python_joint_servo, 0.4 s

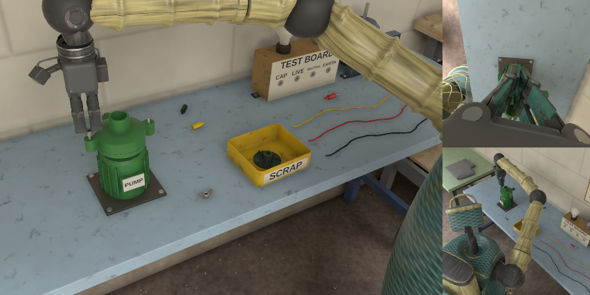R joints 111 -4 87 62 -69 -96 -169, 768 280 979, 1 0 -100, 83 -55 1, 3. Torso joints 415. Camera 108 717 1519, 47 -63 -62, -78 -63 5
arm.servo_j([1.943, -0.075, 1.520, 1.090, -1.211, -1.671, -2.952])
arm.gripper.move(0.003)
torso.move(0.415)

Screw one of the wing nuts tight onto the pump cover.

arm.servo_j([1.974, -0.080, 1.458, 1.091, -1.152, -1.638, -2.200])
arm.gripper.move(0.000)
